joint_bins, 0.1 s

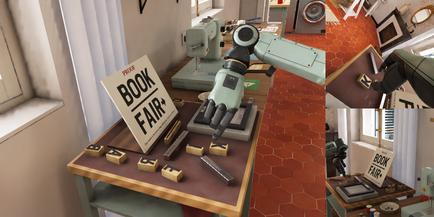R joints 23 2 105 40 -96 -99, 511 -36 85, 29 -5 -96, 20 98 1, 24, tips 19 26 149, 19 86 150, 8 53 90, -13 48 80. Torso joints 740. Base. Camera 547 632 484, 16 -88 -44, -99 -14 -6

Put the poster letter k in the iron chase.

128 128 128 128 128 127 53 128 128 128 128 128 128 128 128 128 128 128 128 128 128 128 128
